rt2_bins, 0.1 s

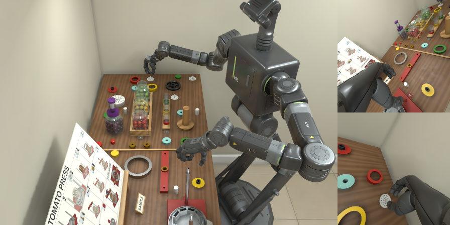R 278 -656 50, 0 0 -100, 40 -92 0, 20, tips 15 29 125, 23 64 126, 6 65 126, -10 40 66, -22 39 60. L 397 230 207, 0 -1 -100, -70 72 -1, 60, tips 15 -9 124, 24 -85 125, 6 -85 125, -10 -40 66, -21 -39 59. Base. Camera 811 1061 1191, -28 -73 -63, -94 35 0

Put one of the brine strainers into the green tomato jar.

0 128 128 122 128 128 128 202 128 128 128 128 128 128 128 128 128 128 128 128 128 128 128 128 128 128 128 128 128 95 128 128 128 128 128 128 128 128 128 128 128 128 128 128 128 128 128 128
